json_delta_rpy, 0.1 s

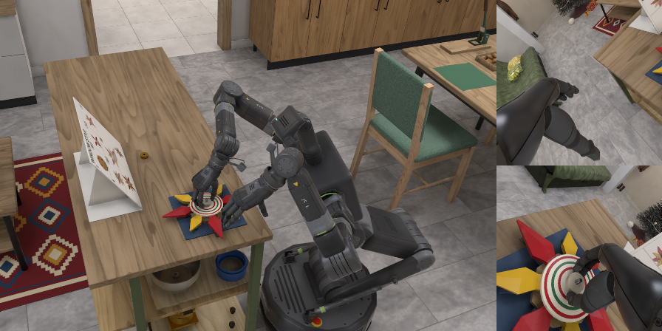R 518 -12 833, 0 0 -100, 86 51 0, 35, tips 15 21 124, 24 70 125, 7 70 126, -10 43 56, -22 42 51. L 459 327 1083, 0 0 -100, -100 0 0, 96, tips 15 12 123, 21 -106 124, 4 -106 125, -13 -107 122, -28 -104 102. Base. Camera 719 1315 2103, -20 -75 -63, -98 21 5

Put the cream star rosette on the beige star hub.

{"right": {"grip": 0.55, "thumb": {"thumb_x": -0.9, "thumb_y": -1.6, "thumb_z": -0.1}, "middle": {"middle_x": 0.0, "middle_y": 1.1, "middle_z": -1.1}, "ring": {"ring_x": -1.0, "ring_y": 1.8, "ring_z": 2.2}, "little": {"little_x": -1.1, "little_y": 1.8, "little_z": 1.1}}}
